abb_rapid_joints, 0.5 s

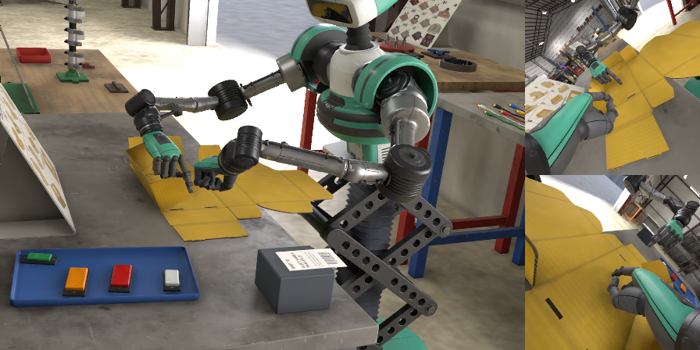R joints 69 16 -48 64 89 -89 -76, 549 -11 3, -3 10 -99, -36 93 11, 0, tips 33 78 95, 29 111 121, 5 40 64, -10 38 58, -22 37 55. L joints 56 62 -37 89 114 -78 -66, 521 266 74, 5 -20 -98, -14 97 -20, 0, tips 33 -78 95, 29 -110 121, 5 -40 64, -10 -37 59, -22 -38 54. Torso joints 179. Base. Camera 1019 1712 688, -36 -87 -34, -93 35 9
T_ROB_R: MoveAbsJ [68.8,15.7,-48.3,63.7,89.3,-89.4,-75.6], vmax, fine, tool0;
T_ROB_R: g_MoveTo 0.0;
T_ROB_R: Set_thumb [32.8,78.0,94.6];
T_ROB_R: Set_index [28.8,110.9,120.9];
T_ROB_R: Set_middle [5.3,39.8,64.4];
T_ROB_R: Set_ring [-9.7,37.6,58.5];
T_ROB_R: Set_little [-22.3,37.1,54.7];
T_ROB_L: MoveAbsJ [56.1,61.8,-36.9,89.3,113.5,-78.2,-66.4], vmax, fine, tool0;
T_ROB_L: g_MoveTo 0.0;
T_ROB_L: Set_thumb [33.2,-77.6,94.7];
T_ROB_L: Set_index [28.8,-110.0,121.2];
T_ROB_L: Set_middle [5.4,-40.0,63.8];
T_ROB_L: Set_ring [-9.5,-37.2,58.9];
T_ROB_L: Set_little [-22.0,-37.9,54.1];
Set_torso [178.7];
Set_base [0.0,0.0,0.0];

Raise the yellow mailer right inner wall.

T_ROB_R: MoveAbsJ [68.7,15.8,-50.2,63.7,86.6,-88.8,-75.8], vmax, fine, tool0;
T_ROB_R: Set_thumb [32.9,78.8,94.4];
T_ROB_R: Set_index [27.0,80.6,126.5];
T_ROB_R: Set_middle [5.3,39.6,64.9];
T_ROB_R: Set_ring [-9.8,37.6,58.4];
T_ROB_R: Set_little [-22.2,37.1,54.6];
T_ROB_L: MoveAbsJ [57.4,59.9,-37.4,84.0,114.2,-85.3,-74.0], vmax, fine, tool0;
T_ROB_L: Set_thumb [32.7,-74.6,98.6];
T_ROB_L: Set_index [27.8,-109.5,121.6];
T_ROB_L: Set_middle [5.5,-40.6,63.4];
T_ROB_L: Set_ring [-9.6,-37.3,58.8];
T_ROB_L: Set_little [-21.9,-37.9,54.1];
